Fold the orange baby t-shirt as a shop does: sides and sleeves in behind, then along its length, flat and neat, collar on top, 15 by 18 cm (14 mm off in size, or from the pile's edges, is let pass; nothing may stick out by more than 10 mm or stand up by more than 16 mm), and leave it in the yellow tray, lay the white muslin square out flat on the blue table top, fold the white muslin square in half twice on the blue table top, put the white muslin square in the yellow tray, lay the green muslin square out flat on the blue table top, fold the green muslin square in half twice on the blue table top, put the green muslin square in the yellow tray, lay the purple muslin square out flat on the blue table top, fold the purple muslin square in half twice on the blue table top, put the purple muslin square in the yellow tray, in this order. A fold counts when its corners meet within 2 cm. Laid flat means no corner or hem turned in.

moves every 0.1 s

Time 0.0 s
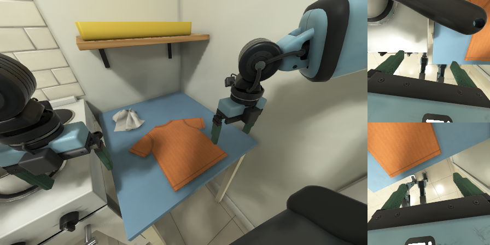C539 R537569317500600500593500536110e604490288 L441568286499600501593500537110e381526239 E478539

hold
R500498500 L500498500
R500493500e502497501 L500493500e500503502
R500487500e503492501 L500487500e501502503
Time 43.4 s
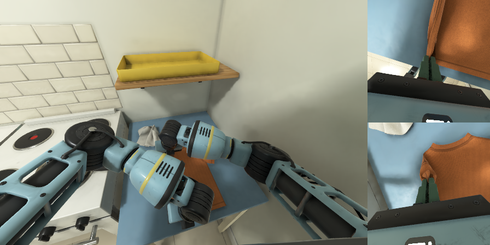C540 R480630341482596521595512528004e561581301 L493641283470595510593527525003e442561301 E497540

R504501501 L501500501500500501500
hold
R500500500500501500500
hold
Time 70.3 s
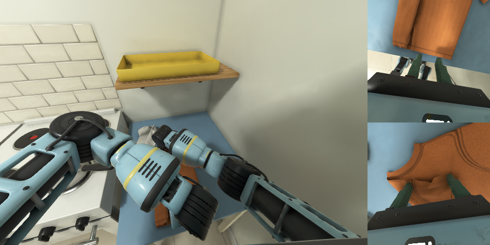C540 R480647345502599511597501476085e540588293 L503626282493597523597501526032e439553302 E497540

R504503499
R504503499500500500505
hold
R504503500
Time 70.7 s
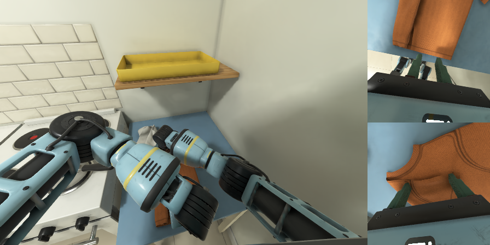C540 R481647345502599511597501476090e541589293 L503626282493597523597501526032e439553302 E497540

hold
hold
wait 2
R502499500
R502495500
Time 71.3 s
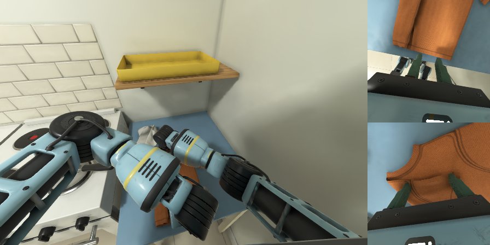C540 R481646345502599510597501476090e542589293 L503626282493597523597501526032e439553302 E497540

R501491500
R500488500
R500486500
R501484500500500500490
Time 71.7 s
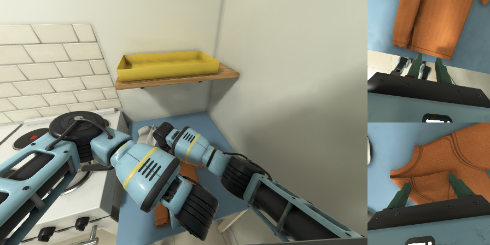C540 R481642345502599511597501476090e543588294 L503626282493597523597501526032e439553302 E497540

R508484500500499500500
R516484501499498500482
R525485501499498500500
R530485501500498500481
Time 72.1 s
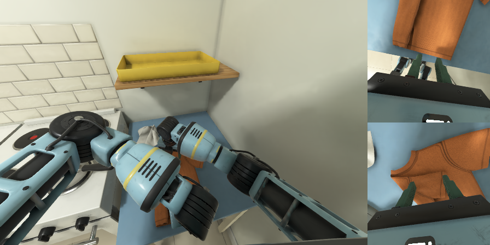C540 R488635345502599510597501478064e550588296 L503626282493597523597501526032e439553301 E497540

R533487501500497500500
R533489501500497499486e532499503
R530492501500498499500
R524493501499498500500
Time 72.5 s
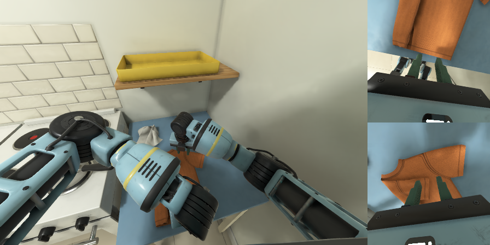C540 R501630345502599511598500481036e563588297 L503626282493597523597501526032e439553302 E497540

R514496500
hold
hold
hold
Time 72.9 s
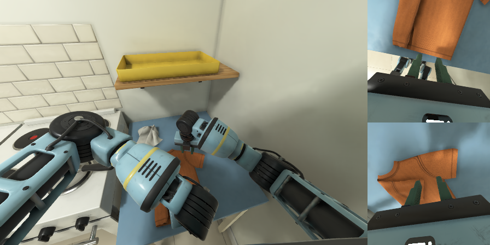C540 R505629345501599510598500483036e567588297 L503626282493597523597501526032e439553301 E497540

hold
hold
Re495507495
Re490515491
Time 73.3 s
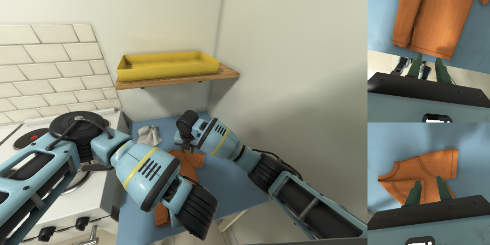C540 R505629346501599510598500483036e566589296 L503626283493597523597501526032e439554302 E497540

Re487518488
Re485518488
R500500500e484516488
R500502499e485514489
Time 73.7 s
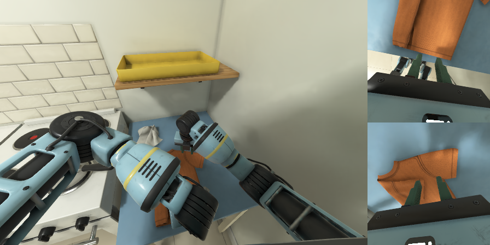C540 R505629346501599510598501482036e559597291 L503626282493597523597501526032e439553302 E497540

Re491507493
hold
hold
hold
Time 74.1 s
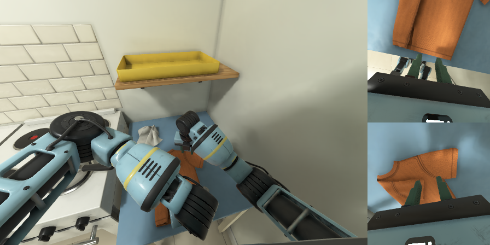C540 R505629346501599510598500482036e557599289 L503626283493597523597501526032e439553302 E497540

hold
R504502501499501500500 L503502501499500499500
R507505501498502500500 L506505502498501499500
R510508501497502501500 L508507503497502499500
R512509501496503501500 L510508504497502499500
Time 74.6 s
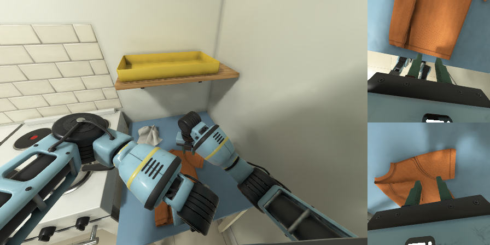C540 R508631346501600508598500480036e558599289 L505628283494598521597500524032e440555301 E497540

R515510502496504501500 L512509504496502499500
R516512502496503501500 L513511504496502499500
R516513502497503501500 L514513504496502499500
R516513502497502500500 L515514505
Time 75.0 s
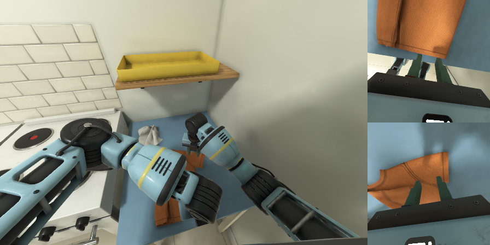C540 R514636347500600502597501475036e562601288 L510633285496599515598500522032e442559301 E497540

R517512503498501500500 L515514505499501500500
R517513503499501500500 L516514504
R516512502 L516514504499500499500
R515511502 L515515503e514507497
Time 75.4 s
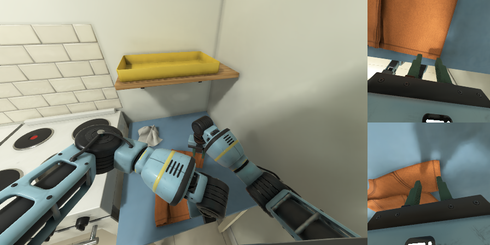C540 R521641348500600500597500474036e566602287 L517639287496599514598501521032e448563300 E497540

R513510502 L513514504e513506497
R511509501 L512512503
R509507501 L510510502
R507506501 L507508502
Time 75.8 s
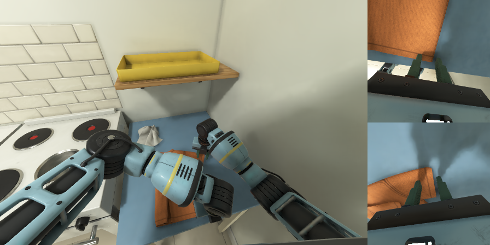C540 R526645349500600500597500474036e569603286 L522644288497599513598500521032e453566298 E497540

L504505501
hold
L500500500
hold
hold
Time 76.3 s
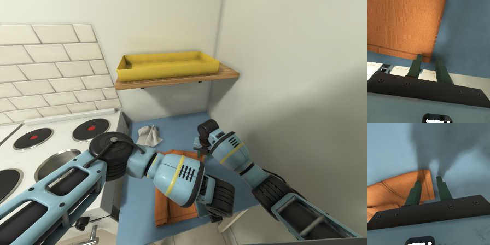C540 R527646349500600500597500474036e570603286 L523645289497599513598500521032e454567298 E497540

R500502500 L500502500
R500503500 L500503500
R500505500 L500505500
R500505500 L500505500
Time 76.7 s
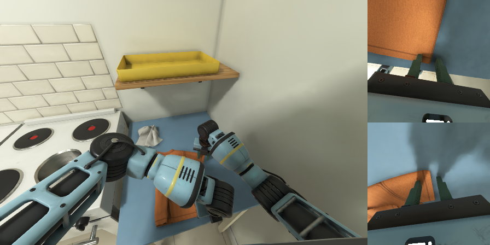C540 R527647349500600500597500474036e569604285 L523647289497599513598500521032e454568297 E497540

R500505500 L500505500
R500504500 L500504500
hold
L500504500500500500500
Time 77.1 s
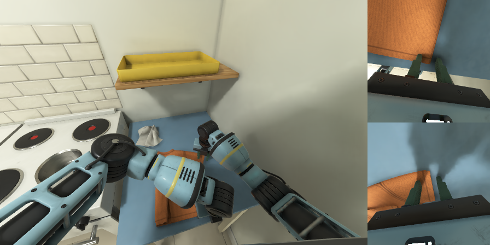C540 R527648349500600500597501474036e569604286 L523647289497599514598500521032e454569298 E497540

hold
hold
R499504500500500500494 L499504500500500500495
R498504500500500500489 L498504500500500500490
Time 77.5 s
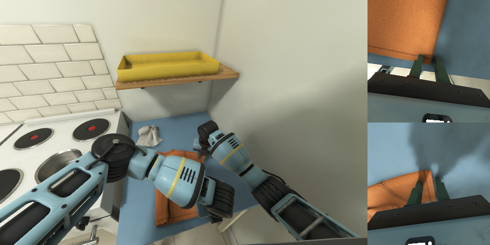C540 R526647349499600501597501474025e569604285 L523647289496599514598501520023e455568297 E497540

R499504500 L498503500
R499504500499500499493 L498504500500499499494
R498504500 L497504500
R498504500499500499496 L497504500500500499496
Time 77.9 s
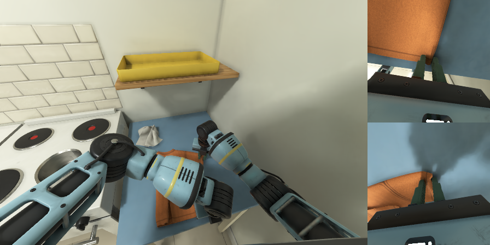C540 R525647349499600500597501474014e568604286 L522647289496599514598501521013e454568298 E497540

R498504501 L497504500
R498504501500500499496 L497504500500500500496
R498504501 L496504500
R498504500500500500497 L497504500500500500497
